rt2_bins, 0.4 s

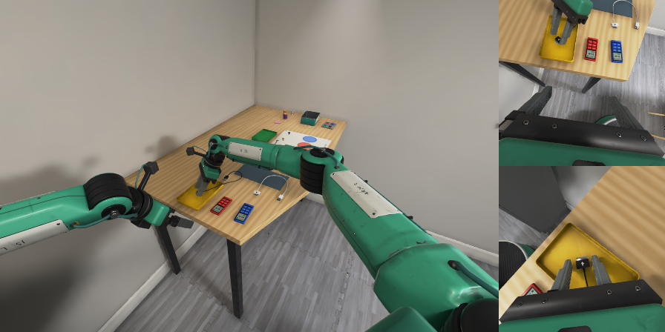R 788 -111 27, 4 50 -87, 100 -8 0, 38. L 595 -6 118, 33 -47 -82, -82 -58 0, 110. Camera 137 -36 570, 75 -34 -57, -41 -91 0

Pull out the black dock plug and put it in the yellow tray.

0 115 125 177 128 128 128 75 128 128 128 128 128 128 0
